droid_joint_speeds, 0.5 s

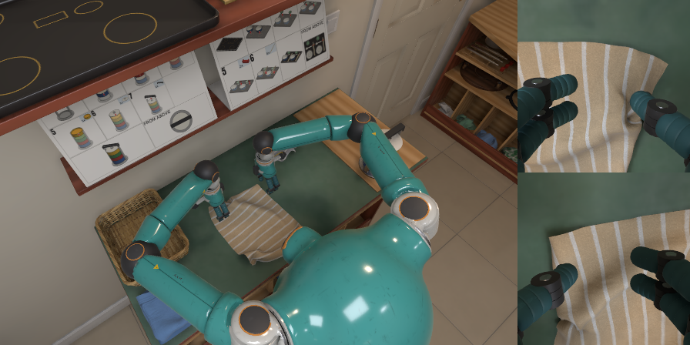R joints 87 43 -74 94 87 -86 -114, 469 -84 110, -1 -1 -100, -100 -4 1, 40, tips 0 -29 146, 12 28 147, -12 28 146. L joints 84 47 -71 95 -95 86 68, 476 116 109, 0 0 -100, 100 5 0, 40, tips 0 29 146, 12 -28 147, -12 -28 147. Torso joints 479. Base. Camera -78 271 1148, 48 -29 -83, -55 -84 -3

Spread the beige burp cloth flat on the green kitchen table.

[-0.06, -0.30, -0.06, -0.57, -0.10, 0.12, -0.29, 0.69, 0.000, 0.000, 0.000, 0.000, 0.000, 0.000, 0.000, 0.000, 0.000, -0.04, -0.30, -0.07, -0.62, -0.08, -0.13, -0.33, 0.69, 0.000, 0.000, 0.000, 0.000, 0.000, 0.000, 0.000, 0.000, 0.000, 0.000, 0.000, 0.000, 0.000]
